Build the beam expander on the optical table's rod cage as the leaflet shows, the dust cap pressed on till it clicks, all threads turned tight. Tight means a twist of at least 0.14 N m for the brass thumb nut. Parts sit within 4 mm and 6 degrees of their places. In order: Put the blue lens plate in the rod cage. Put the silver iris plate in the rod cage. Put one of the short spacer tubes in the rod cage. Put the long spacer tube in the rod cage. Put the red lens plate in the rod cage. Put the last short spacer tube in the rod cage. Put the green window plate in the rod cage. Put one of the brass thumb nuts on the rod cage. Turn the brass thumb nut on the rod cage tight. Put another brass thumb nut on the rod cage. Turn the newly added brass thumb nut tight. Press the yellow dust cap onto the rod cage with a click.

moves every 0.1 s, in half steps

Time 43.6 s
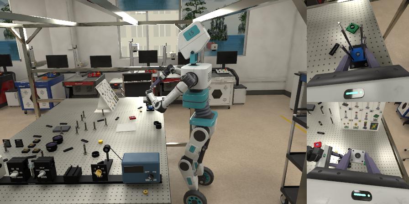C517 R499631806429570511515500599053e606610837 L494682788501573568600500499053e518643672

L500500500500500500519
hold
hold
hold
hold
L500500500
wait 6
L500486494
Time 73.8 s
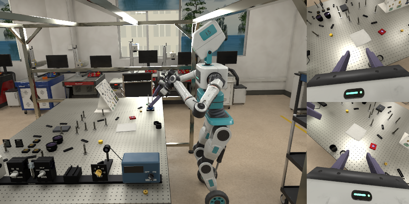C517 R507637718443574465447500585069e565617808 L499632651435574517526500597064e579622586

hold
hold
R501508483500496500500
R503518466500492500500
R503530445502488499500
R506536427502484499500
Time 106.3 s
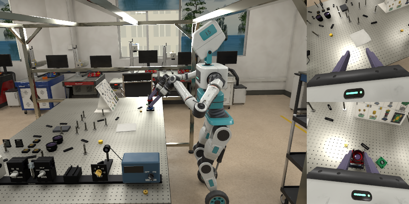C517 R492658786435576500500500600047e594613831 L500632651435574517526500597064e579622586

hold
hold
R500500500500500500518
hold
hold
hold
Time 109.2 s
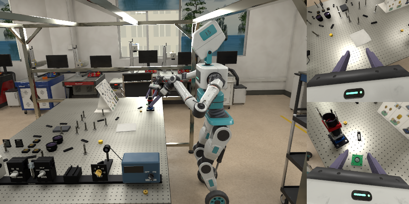C517 R489672824456576452426501568076e589613829 L500632651435574517526500597064e579622586

R498544507
R501524504
hold
hold
hold
hold
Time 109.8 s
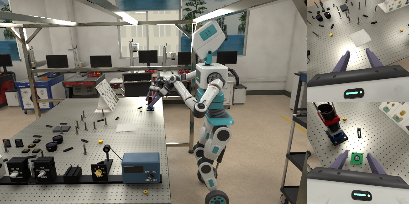C517 R489677824456576453426500568076e587615827 L500632651435574517526500597064e579622586

R500518500500498500500
R501536502500496500500
R500540500
R500534500
R501520502
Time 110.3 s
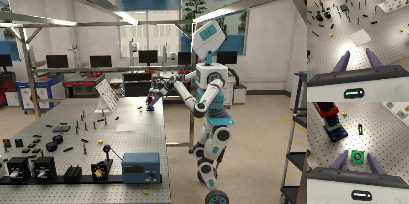C517 R489685824457576452425500566076e584618824 L500632651435574517526500597064e579622586

hold
hold
R500500500500500500460
R500500500500500500460
R500500500500500500460
R500500500
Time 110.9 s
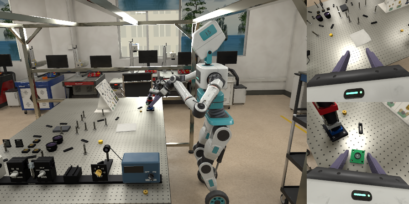C517 R489685825457576452425500566064e584618824 L500632651435574517526500597064e579622586

R500500500500500500460
R500500500500500500490
R500500500500500500490
R500500500500500500490
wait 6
R500480500
R499456498
R499430493500504500500
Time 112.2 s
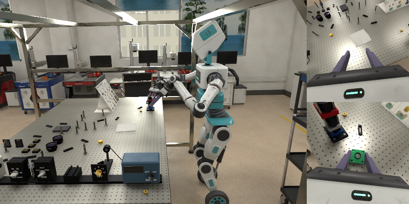C517 R489681824457577452425500566053e585617826 L500632651435574517526500597064e579622586

R500412484500510500500
R501402473500522500500
R500400460497530500500
R501402452497532500500
R501402449498534501500
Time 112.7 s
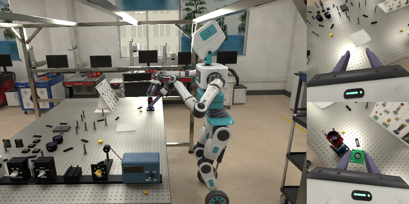C517 R489655816448577463442500581053e599606836 L500632651435574517526500597064e579622586

R503406448498534501500
R501414446497534500500
R502440443497534500500
R503468442497534500500
R503492439497534500500
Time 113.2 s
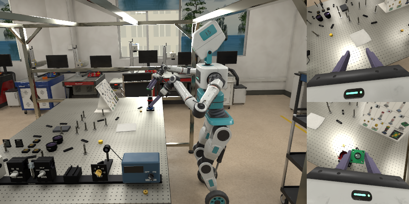C517 R490636801438577482472500596053e601600837 L500632651435574517526500597064e579622586

R504510436499536498500
R504522436498536501500
R503528445498532501500
R503532466500520500500
R501532486
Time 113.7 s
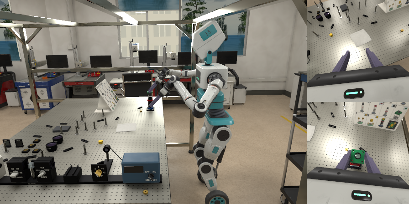C517 R491642786436576500501500600053e592607832 L500632651435574517526500597064e579622586

R502522496
hold
hold
hold
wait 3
R500506500
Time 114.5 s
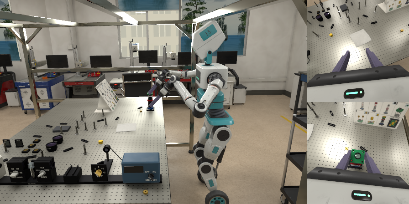C517 R491645786436577500501500600053e592608832 L500632651435574517526500597064e579622586

R499512498
R500514497
R502512499
hold
hold
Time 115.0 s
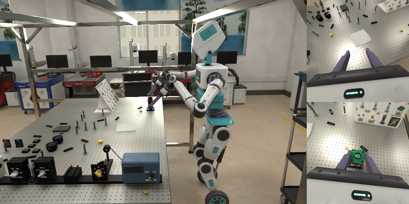C517 R492648786436577500501500600053e592609832 L500632651435574517526500597064e579622586

hold
R498508501
R497516500
R500516497
R502508499
hold
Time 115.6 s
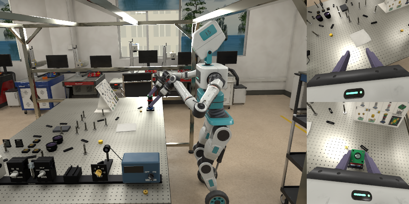C517 R491650786435576501501500600053e593610832 L500632651435574517526500597064e579622586

R501504502
hold
R498504501
hold
R500506500
hold
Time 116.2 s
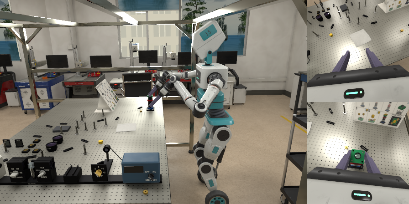C517 R491650786435576501501500600053e593610832 L500632651435574517526500597064e579622586

hold
R501502502
R500498503
R500500503
R500500500
R498500501
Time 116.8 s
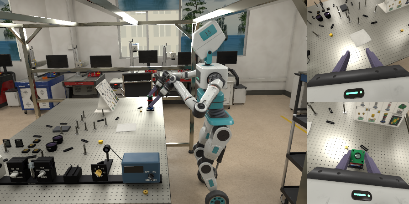C517 R492651786436577500501500600053e593610832 L500632651435574517526500597064e579622586

R497500500
hold
R497500497
R500500497
hold
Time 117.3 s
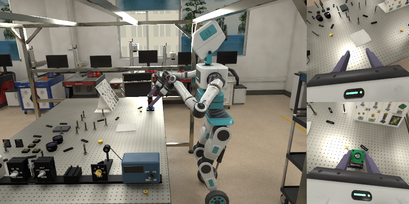C517 R491651786436577501501500600053e593610832 L500632651435574517526500597064e579622586

R502500499
R503500500
R501500502
hold
hold
R499502498
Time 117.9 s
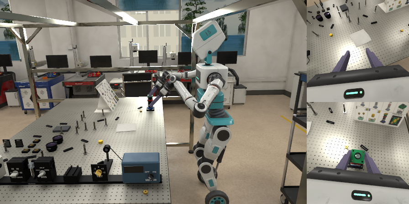C517 R492651786436577500501500600053e593610832 L500632651435574517526500597064e579622586

hold
hold
hold
R500506500
R500512500
R500510500
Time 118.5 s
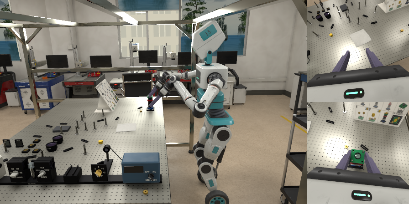C517 R491652786436577501501500600053e593610832 L500632651435574517526500597064e579622586

hold
hold
R500502500500500500519
hold
hold
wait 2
